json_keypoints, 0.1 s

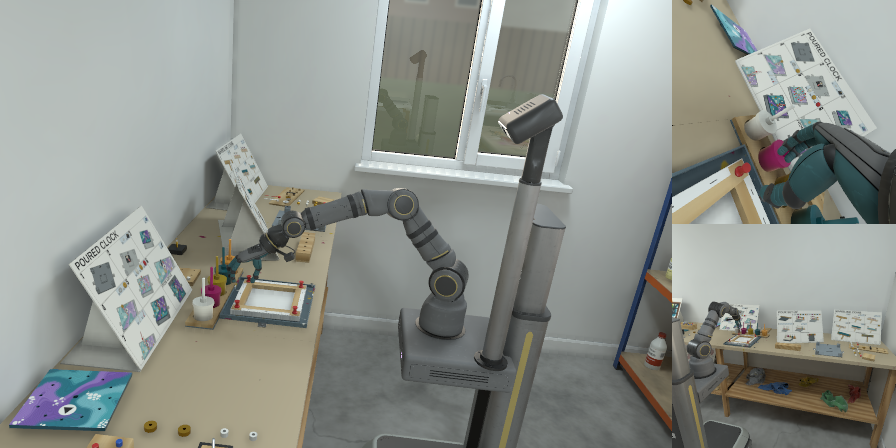R 651 67 926, 18 -7 -98, 92 36 15, 42, tips 12 11 104, 18 66 105, 3 66 105. Base. Camera 348 1453 1625, 4 -94 -34, -99 -7 9
{"arm": {"points": [628.5, 75.3, 1043.8, 622.1, 56.2, 921.6, 679.3, 78.3, 930.8], "thumb": [12.2, 11.2, 104.3], "index": [17.9, 65.7, 105.3], "middle": [3.0, 65.9, 105.0]}, "base": [0.0, 0.0, 0.000]}

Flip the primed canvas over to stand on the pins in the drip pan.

{"arm": {"points": [630.1, 41.3, 1050.3, 609.8, 30.5, 928.4, 671.2, 42.0, 933.3], "thumb": [12.4, 11.3, 104.4], "index": [17.9, 66.7, 105.3], "middle": [3.0, 67.2, 104.9]}, "base": [-0.1, 0.2, 0.000]}
